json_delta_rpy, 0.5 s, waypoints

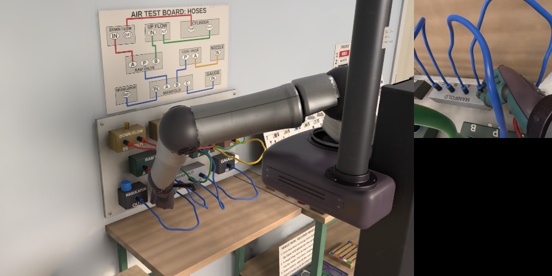R 631 47 947, 73 -67 -10, -1 13 -99, 0, tips 19 38 123, 16 60 125, 7 45 63, -10 43 56, -22 42 51. Base. Camera -405 790 1604, 71 -61 -35, -66 -75 0

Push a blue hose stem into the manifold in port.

{"arm": {"position": {"x": 4.5, "y": -0.6, "z": 3.6}, "rotation": {"roll": 0.3, "pitch": -0.3, "yaw": 0.3}, "thumb": {"thumb_x": 3.0, "thumb_y": 38.3, "thumb_z": -22.8}, "index": {"index_x": 8.8, "index_y": -40.5, "index_z": -24.5}, "middle": {"middle_x": 0.0, "middle_y": 0.0, "middle_z": -0.1}, "ring": {"ring_x": -0.1, "ring_y": 0.3, "ring_z": -0.1}, "little": {"little_x": 0.5, "little_y": -0.4, "little_z": 0.3}}, "base": {"forward": 0.2, "left": 0.0, "turn_left": 0.0}}
